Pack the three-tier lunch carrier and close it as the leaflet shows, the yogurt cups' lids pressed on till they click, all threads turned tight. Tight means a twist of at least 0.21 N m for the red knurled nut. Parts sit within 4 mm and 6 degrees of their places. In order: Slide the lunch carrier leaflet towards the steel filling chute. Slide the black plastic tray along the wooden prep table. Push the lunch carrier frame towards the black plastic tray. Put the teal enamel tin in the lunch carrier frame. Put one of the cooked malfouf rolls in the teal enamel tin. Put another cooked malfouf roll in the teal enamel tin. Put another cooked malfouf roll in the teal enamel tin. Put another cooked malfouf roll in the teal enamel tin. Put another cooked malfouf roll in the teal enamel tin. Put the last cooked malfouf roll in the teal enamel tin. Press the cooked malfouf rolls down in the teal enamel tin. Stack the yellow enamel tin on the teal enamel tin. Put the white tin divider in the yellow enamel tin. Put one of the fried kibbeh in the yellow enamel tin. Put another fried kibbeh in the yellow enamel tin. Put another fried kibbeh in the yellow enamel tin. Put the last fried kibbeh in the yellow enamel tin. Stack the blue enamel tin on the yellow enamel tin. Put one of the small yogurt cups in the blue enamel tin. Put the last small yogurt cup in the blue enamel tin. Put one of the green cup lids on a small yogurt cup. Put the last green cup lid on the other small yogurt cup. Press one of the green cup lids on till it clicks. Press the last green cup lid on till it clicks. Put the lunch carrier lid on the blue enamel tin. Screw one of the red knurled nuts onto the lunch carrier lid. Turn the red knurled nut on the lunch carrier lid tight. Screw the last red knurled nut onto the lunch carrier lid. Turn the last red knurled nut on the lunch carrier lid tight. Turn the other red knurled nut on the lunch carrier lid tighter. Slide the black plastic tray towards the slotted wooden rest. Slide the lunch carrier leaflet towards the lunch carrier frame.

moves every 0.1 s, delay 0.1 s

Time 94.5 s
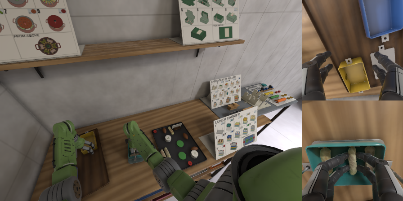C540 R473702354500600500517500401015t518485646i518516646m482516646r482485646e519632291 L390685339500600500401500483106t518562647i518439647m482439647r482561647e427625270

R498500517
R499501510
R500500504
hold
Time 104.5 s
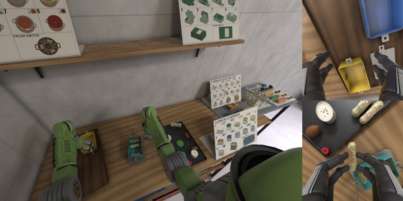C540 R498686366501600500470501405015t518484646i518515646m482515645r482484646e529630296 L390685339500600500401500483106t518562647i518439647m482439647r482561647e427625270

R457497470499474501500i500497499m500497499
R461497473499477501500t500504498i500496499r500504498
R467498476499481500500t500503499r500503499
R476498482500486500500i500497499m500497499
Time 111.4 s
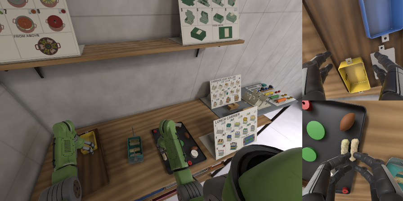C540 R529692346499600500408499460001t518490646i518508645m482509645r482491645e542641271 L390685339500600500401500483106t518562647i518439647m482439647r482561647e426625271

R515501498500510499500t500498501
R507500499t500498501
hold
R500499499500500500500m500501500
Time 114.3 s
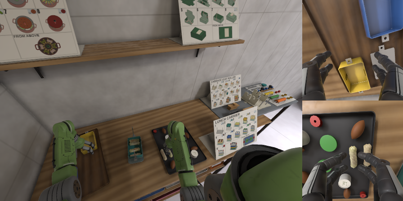C540 R538693345500600500405500470028t518478647i518522647m482522646r482478647e544642269 L390685339500600500401500483106t518562647i518439647m482439647r482561647e426625271

hold
hold
hold
R500505498500499500500
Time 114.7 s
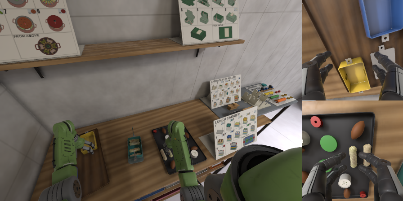C540 R538693345500600500405500470030t518477647i518523647m482523646r482477647e544642268 L390685339500600500401500483106t518562647i518439647m482439647r482561647e426625270

R499511498
R499519498500499500500
R500524499
R500520499
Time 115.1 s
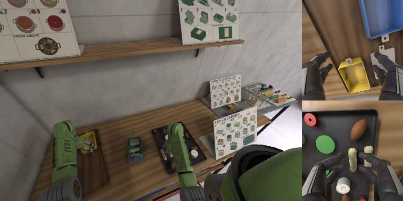C540 R537701345500600500405500469030t518477647i518523647m482523646r482477647e544644268 L390685339500600500401500483106t518562647i518439647m482439647r482561647e426625271

R500512499
R500506499
hold
hold
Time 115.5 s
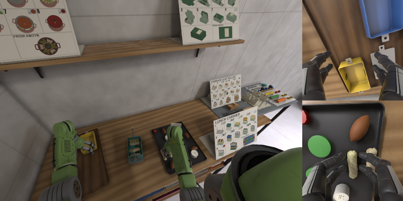C540 R537705345500600500405500469030t518477647i518523647m482523646r482477647e544645268 L390685339500600500401500483106t518562647i518439647m482439647r482561647e426625270

hold
Rt500505500i500494500m500495500r500505500
hold
Rt500505500r500505500
Rt500505500i500494500m500495500r500505500
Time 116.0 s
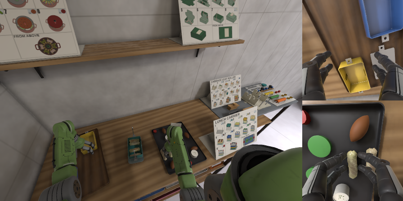C540 R537704345500600500405500469023t518480647i518519647m482520647r482480647e544645268 L390685339500600500401500483106t518562647i518439647m482439647r482561647e426625271

Rt500505500i500499500m500495500r500505500
Rt500499500m500498500r500501500
Rt500503498i500493497m500495498r500505498
Rt500505498i500490496m500493497r500507497
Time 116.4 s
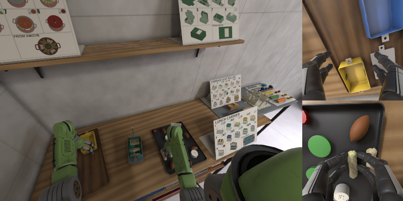C540 R537704345500600500405500469019t518483647i518518647m482518647r482483647e544645268 L390685339500600500401500483106t518562647i518439647m482439647r482561647e426625271

R501496499i500492497m500494497
R501490499m500495498
R500480499
R499469499500499500500
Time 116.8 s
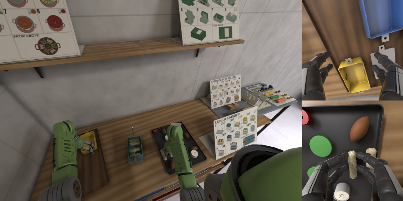C540 R537703345500600500405500469015t518484646i518516646m482516646r482484646e544644267 L390685339500600500401500483106t518562647i518439647m482439647r482561647e426625270

R494468500500496500500
R487475502500492500500
R476484504500485500500
R465491506499478500500
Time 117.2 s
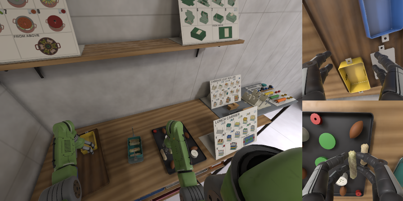C540 R535691345500600501407500463015t518484646i518515646m482516646r482485646e543641269 L390685339500600500401500483106t518562647i518439647m482439647r482561647e426625271

R458495507499473500500
R454496507500471500500
R453496508500470501500
R452496508500469501500
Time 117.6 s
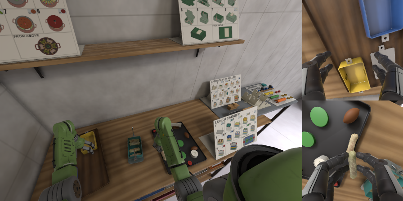C540 R517688348501600500428501431015t518485646i518515646m482516646r482485646e539639275 L390685339500600500401500483106t518562647i518439647m482439647r482561647e427625270

R452496507500469501500
R452496507501470501500
R453496508501470501500
R454495508500470501500
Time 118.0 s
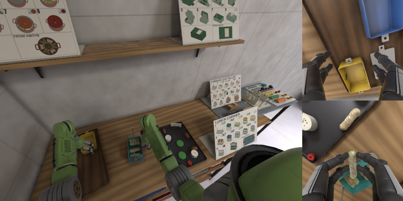C540 R496687352501600500466500406015t518485646i518515646m482516646r482485646e531635284 L390685339500600500401500483106t518562647i518439647m482439647r482561647e427625270

R458496507500472501500
R464496506500476501500
R473497504501482501500
R483497502501489502500
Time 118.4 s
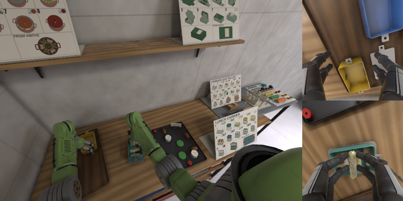C540 R478685356501600499507499400015t518485646i518515646m482516646r482485646e520630292 L390685339500600500401500483106t518562647i518439647m482439647r482561647e427625270

R492499501500494501500
hold
hold
hold
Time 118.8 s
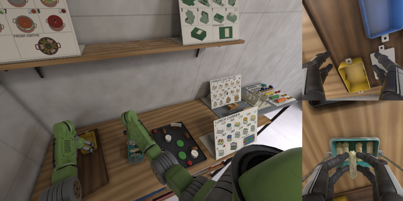C540 R472685357501600500518499402015t518485646i518515646m482516646r482485646e517628294 L390685339500600500401500483106t518562647i518439647m482439647r482561647e427625270

R501499499
hold
hold
R503504499
R504511500
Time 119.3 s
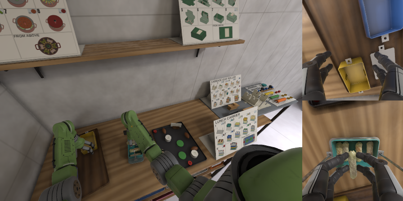C540 R472685357500600500518500402015t518485646i518515646m482516646r482485646e518628294 L390685339500600500401500483106t518562647i518439647m482439647r482561647e427625270

R506521501
R506527501501501501500
R505525499
R503517497
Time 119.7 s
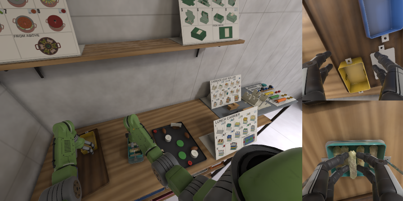C540 R474695357500600500518500402015t518485646i518515646m482516646r482485646e519631294 L390685339500600500401500483106t518562647i518439647m482439647r482561647e427625270

R502508493
R503502488
R503499487
R503500488
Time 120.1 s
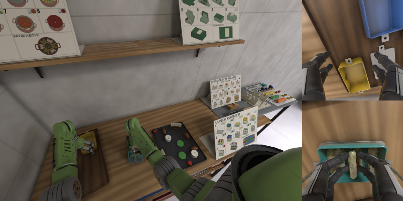C540 R475698354500600500517500402015t518485646i518515646m482516646r482485646e520633291 L390685339500600500401500483106t518562647i518439647m482439647r482561647e427625270

R502500493
R501499498
R501497501t500504498i500495499
R500496503
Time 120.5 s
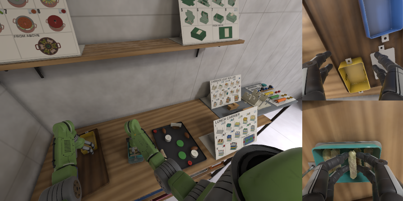C540 R475698352500600500517500402015t518485646i518515646m482516646r482485646e521634289 L390685339500600500401500483106t518562647i518439647m482439647r482561647e427625270

R499497508
R498498512
R499500512
R499501509
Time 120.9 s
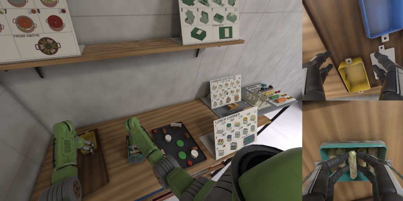C540 R474698356500600500517500402015t518485646i518516647m482516646r482485646e520633292 L390685339500600500401500483106t518562647i518439647m482439647r482561647e427625270

R500501505
hold
hold
hold
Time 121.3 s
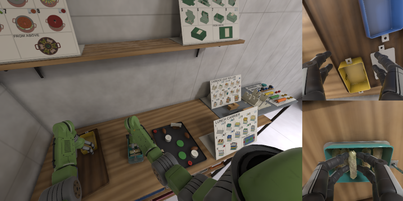C540 R474698358500600500517500402015t518485646i518515647m482516646r482485646e519632294 L390685339500600500401500483106t518562647i518439647m482439647r482561647e427625270

Rt500502499i500497499m500498499r500502499
R501499499t500499500i500499500m500499500r500501500
Ri500501500m500501500r500499500
Rt500499500i500502500m500502500r500498500
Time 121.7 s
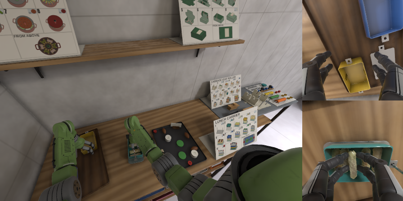C540 R474698358500600500517500402016t518484646i518516647m482516646r482484646e519632294 L390685339500600500401500483106t518562647i518439647m482439647r482561647e427625270

Rt500498500i500503500m500502500r500498500
Rt500497500i500503500m500503500r500497500
Rt500497500i500503500r500497500
Ri500503500r500497500
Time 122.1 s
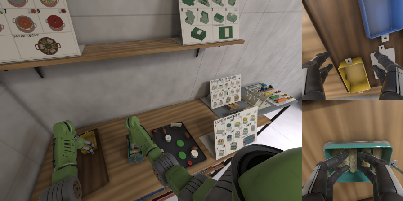C540 R474698358500600500517500402022t518481646i518519647m482519646r482482646e519632294 L390685339500600500401500483106t518562647i518439647m482439647r482561647e427625270

Rt500498500m500502500
Rr500498500
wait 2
R501496499
R501490499
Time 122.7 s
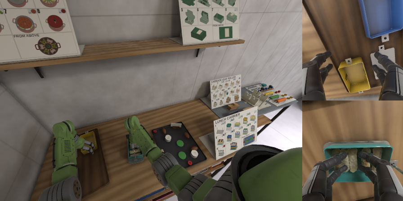C540 R474698358500600500517500402027t518479646i518521647m482521646r482478646e519632294 L390685339500600500401500483106t518562647i518439647m482439647r482561647e427625270

R501480499
R501469499
R504466498500502500500
R509473497499507500500
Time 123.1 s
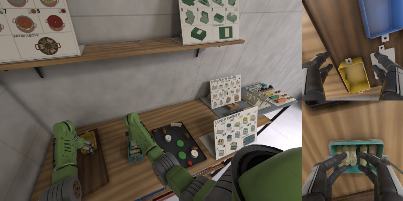C540 R474688358499600501517501401027t518479646i518521647m482521646r482478646e519630294 L390685339500600500401500483106t518562647i518439647m482439647r482561647e427625270

R518485495499513500500
R526497493499520499500
R533505491500526499500
R537508490500530500500
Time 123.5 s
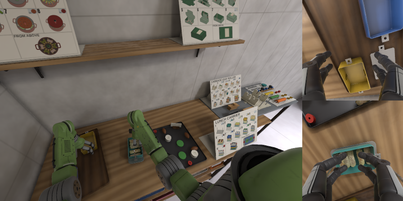C540 R485684355500600501488501401027t518479646i518521647m482521646r482478646e525632289 L390685339500600500401500483106t518562647i518439647m482439647r482561647e427625270

R538509490499530500500
R538509490499531500500e518508484
R538509490500531499500
R538509489500530499500
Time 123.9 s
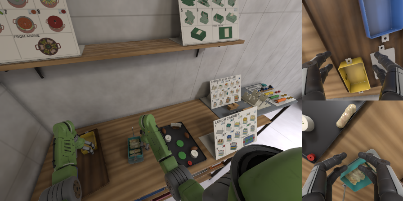C540 R499688352499600501449500414027t518479646i518521647m482521646r482478646e531637283 L390685339500600500401500483106t518562647i518439647m482439647r482561647e427625270

R538509489499530500500
R537508490499531500500
R535508490500529499500
R531508491500525499500
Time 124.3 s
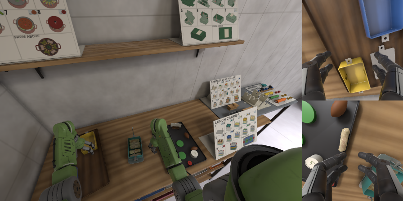C540 R515692347499600500416499446027t518479646i518521647m482521646r482478646e538640275 L390686339500600500401500483106t518562647i518439647m482439647r482561647e427625270

R524505493500519500500
R516503495500513500500
R508502497500507499500
hold
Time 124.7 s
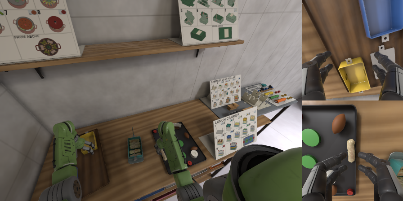C540 R524694345499600500405499469027t518479646i518521647m482521646r482478646e542643270 L390685339500600500401500483106t518562647i518439647m482439647r482561647e426625271

R501499499
hold
hold
hold
R501503494e501507498 Le499505502
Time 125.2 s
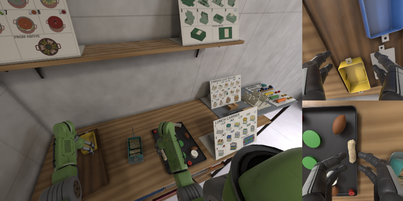C540 R524694345500600501405500470027t518479646i518521647m482521646r482478646e542643270 L390686339500600500401500483106t518562647i518439647m482439647r482561647e427625271

R503507489
R504514487499500500500
R504517488
R504517492
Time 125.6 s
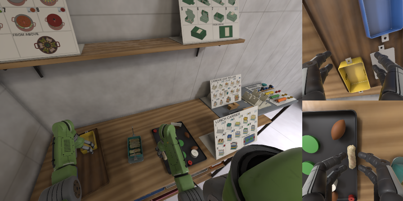C540 R525697341500600500405500470027t518479646i518521647m482521646r482478646e543644266 L390684339500600500401500483106t518562647i518439647m482439647r482561647e427625271

R506512498
R509506502
R513501504
R515499504
